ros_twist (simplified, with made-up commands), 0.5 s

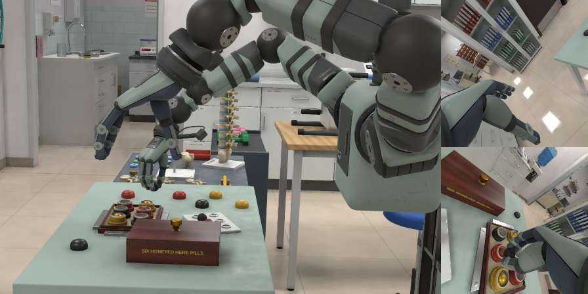R 541 -280 92, -1 0 -100, 60 80 -1, 16, tips 13 25 105, 20 54 105, 5 54 105, -8 33 50. L 468 377 309, 0 0 -100, -100 0 0, 81, tips 13 10 103, 18 -89 104, 3 -89 105, -11 -90 102. Base. Camera 329 1215 482, 3 -98 -19, -100 -4 3

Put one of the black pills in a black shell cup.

right_twist: {linear: {x: 0.143, y: 0.035, z: -0.026}, angular: {x: 0.00, y: 0.00, z: 0.00}}
right_gripper: {position: 0.001}
right_thumb: {thumb_x: 0.000, thumb_y: 0.000, thumb_z: 0.000}
right_index: {index_x: 0.000, index_y: 0.000, index_z: 0.000}
right_middle: {middle_x: 0.000, middle_y: 0.000, middle_z: 0.000}
right_ring: {ring_x: 0.000, ring_y: 0.001, ring_z: -0.003}
left_twist: {linear: {x: 0.000, y: 0.001, z: 0.000}, angular: {x: 0.00, y: 0.00, z: 0.00}}
left_gripper: {position: 0.081}
left_thumb: {thumb_x: 0.000, thumb_y: 0.000, thumb_z: 0.000}
left_index: {index_x: 0.000, index_y: 0.000, index_z: 0.000}
left_middle: {middle_x: 0.000, middle_y: 0.000, middle_z: 0.000}
left_ring: {ring_x: 0.000, ring_y: 0.000, ring_z: 0.000}
cmd_vel: {linear: {x: 0.000, y: 0.000}, angular: {z: 0.000}}
